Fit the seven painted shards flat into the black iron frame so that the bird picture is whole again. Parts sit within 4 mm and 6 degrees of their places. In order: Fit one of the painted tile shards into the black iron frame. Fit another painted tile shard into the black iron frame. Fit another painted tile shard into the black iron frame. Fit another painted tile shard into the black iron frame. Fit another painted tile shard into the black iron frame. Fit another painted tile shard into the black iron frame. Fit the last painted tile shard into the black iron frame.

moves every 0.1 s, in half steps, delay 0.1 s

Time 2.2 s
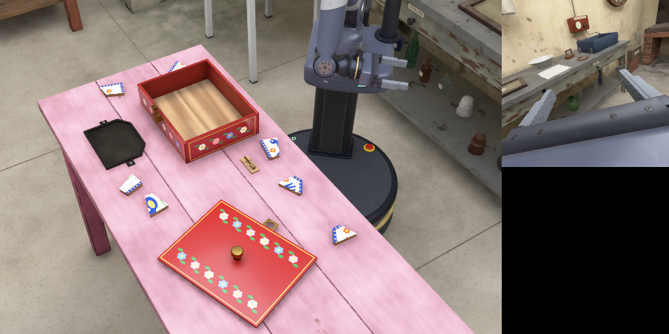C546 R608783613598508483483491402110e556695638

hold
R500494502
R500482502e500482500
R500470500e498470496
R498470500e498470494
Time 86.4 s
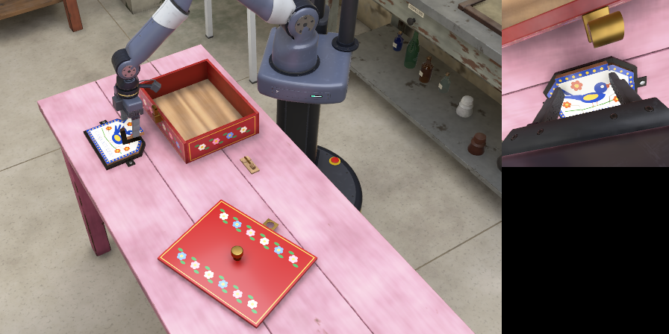C546 R404834615493600496551501414078e463714639

R502504500500500500500
hold
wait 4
R504498500
hold
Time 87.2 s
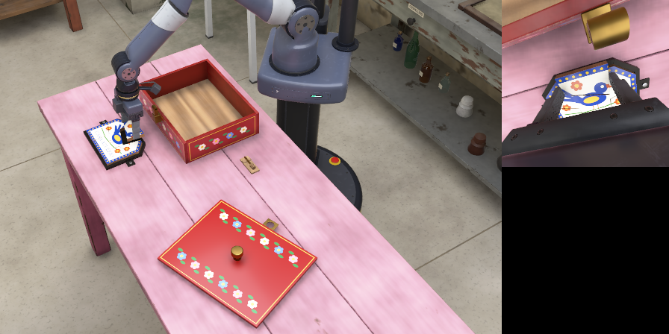C546 R404835615493600496551501414078e462714638

hold
hold
R502500500
R502504500
R502508500
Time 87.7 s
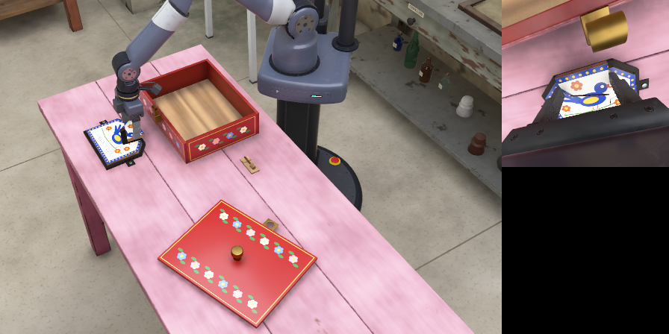C546 R404835615493600496551501414078e462714638

R500508500
R492504494
R484502490
R484500490
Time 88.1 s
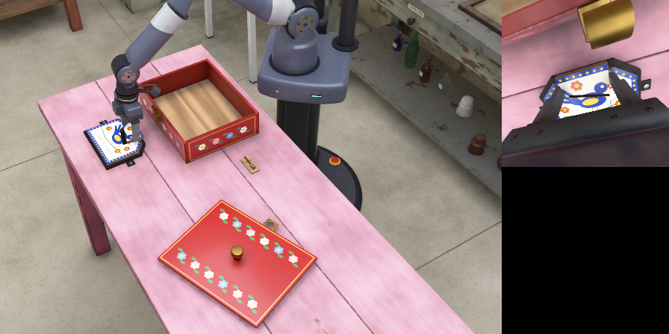C546 R403837614493600496551500414078e461716638

R490502494
R494502496
R500504498
R502502500
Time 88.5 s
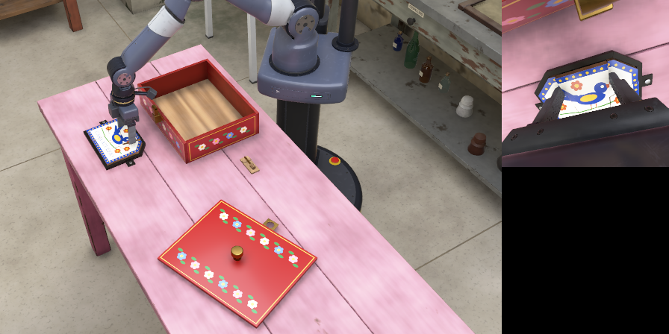C546 R401837613493600496551501414078e460718637

hold
R502500502
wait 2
R502502502500500500514
R502502502500500500508
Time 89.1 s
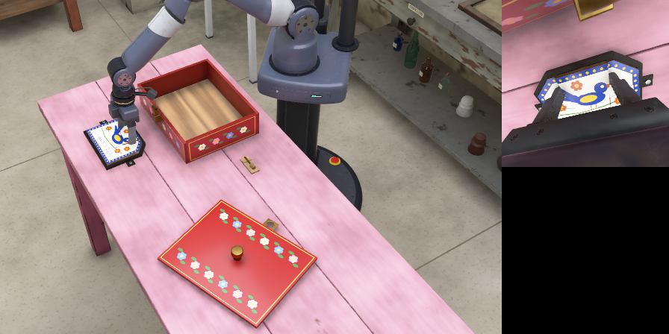C546 R401838613493600496551500414078e460719637

hold
hold
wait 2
R504488500
R504472500498500504500
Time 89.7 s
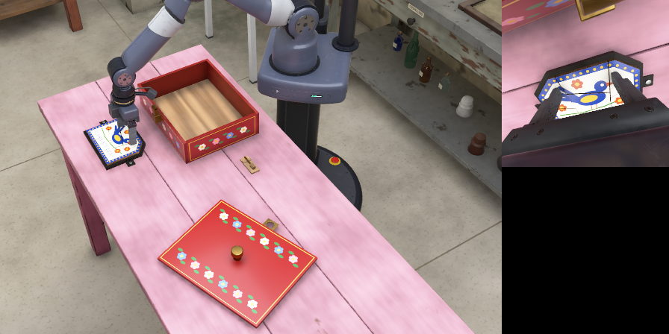C546 R401838613493600496551500414086e460719637

R506448502496500512500
R510430504494500518500
R516420506490500524500
R522416510488502528500
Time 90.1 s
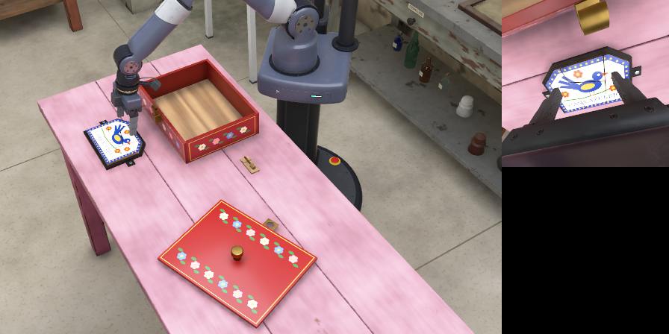C546 R402826613483598492551502414086e466710639

R528416512488502530500
R534420515488500530500
R536430515490500528500
R534438515492500522500
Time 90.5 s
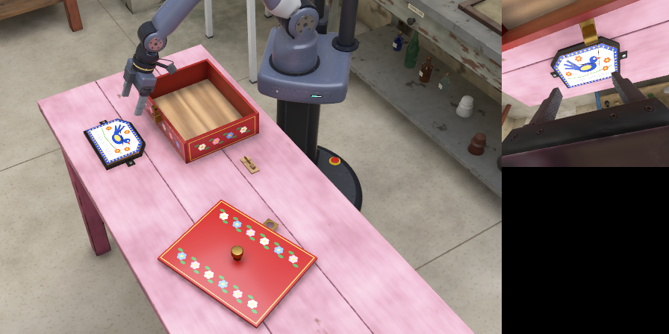C546 R409808616462591484550505413086e481693646

R532450513494500516500
R526462512496500512500
R520474508498500508500
R514484506498500504500
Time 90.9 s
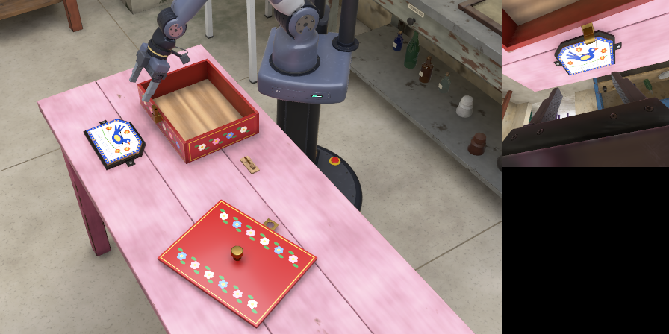C546 R415798619451585480549508413086e494685651

R508492502
R504494502
hold
hold
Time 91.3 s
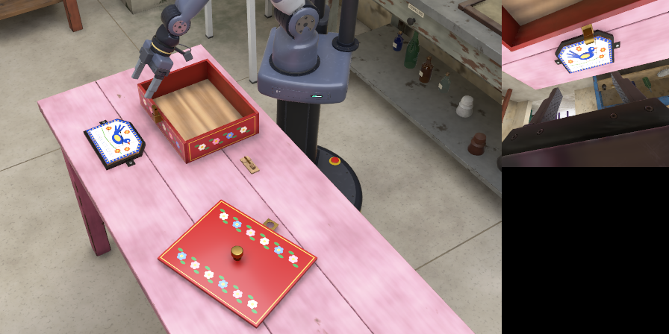C546 R416797619450584479549508413086e497683652

hold
R500500500
hold
R500500500
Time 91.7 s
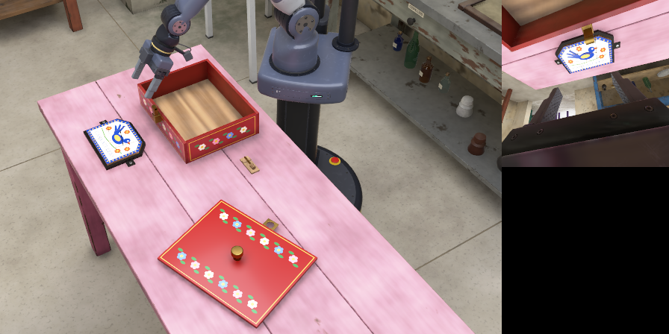C546 R416797619450584479549508413086e497683652

hold
R500500500
hold
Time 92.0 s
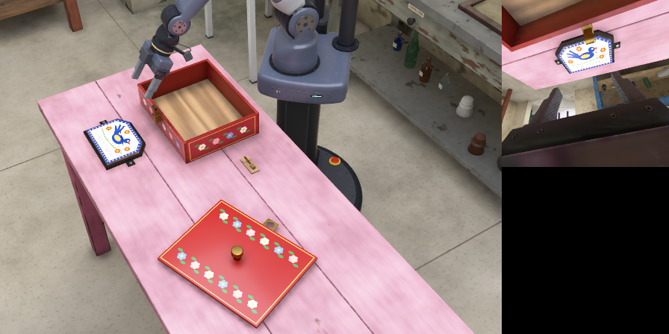C546 R416797619450584479549508413086e497683652

R500500500
done
